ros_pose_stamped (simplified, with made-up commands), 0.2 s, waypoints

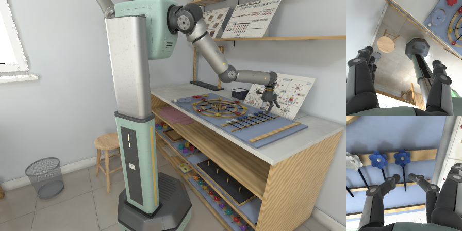R 519 -611 852, 9 -5 -99, 88 -46 10, 17, tips 0 -18 145, 23 100 131, 0 17 147, -23 101 131. L 411 329 1316, 0 0 -100, 0 -100 0, 126, tips 0 76 145, 23 -74 147, 0 -74 147, -23 -74 147. Base. Camera -792 -691 1308, 78 50 -38, 53 -85 -2
right_pose: {position: {x: 0.5193, y: -0.6110, z: 0.8524}, orientation: {x: 0.854, y: 0.517, z: 0.024, w: 0.046}}
right_gripper: {position: 0.0174}
right_thumb: {thumb_x: 0.0000, thumb_y: -0.0183, thumb_z: 0.1451}
right_index: {index_x: 0.0230, index_y: 0.1000, index_z: 0.1315}
right_middle: {middle_x: 0.0000, middle_y: 0.0169, middle_z: 0.1470}
right_ring: {ring_x: -0.0230, ring_y: 0.1007, ring_z: 0.1309}
left_pose: {position: {x: 0.4110, y: 0.3289, z: 1.3155}, orientation: {x: -1.000, y: 0.000, z: 0.001, w: 0.001}}
left_gripper: {position: 0.1261}
left_thumb: {thumb_x: 0.0000, thumb_y: 0.0757, thumb_z: 0.1449}
left_index: {index_x: 0.0230, index_y: -0.0740, index_z: 0.1466}
left_middle: {middle_x: 0.0000, middle_y: -0.0740, middle_z: 0.1466}
left_ring: {ring_x: -0.0230, ring_y: -0.0740, ring_z: 0.1466}
base: {forward: 0.0000, left: 0.0000, turn_left: 0.000}

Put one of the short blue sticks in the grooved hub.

right_pose: {position: {x: 0.5192, y: -0.6096, z: 0.8532}, orientation: {x: 0.854, y: 0.517, z: 0.024, w: 0.046}}
right_gripper: {position: 0.0176}
right_thumb: {thumb_x: 0.0000, thumb_y: -0.0186, thumb_z: 0.1451}
right_index: {index_x: 0.0230, index_y: 0.1028, index_z: 0.1288}
right_middle: {middle_x: 0.0000, middle_y: 0.0170, middle_z: 0.1469}
right_ring: {ring_x: -0.0230, ring_y: 0.1034, ring_z: 0.1283}
left_pose: {position: {x: 0.4110, y: 0.3291, z: 1.3155}, orientation: {x: -1.000, y: 0.000, z: 0.001, w: 0.001}}
base: {forward: 0.0002, left: 0.0000, turn_left: 0.000}
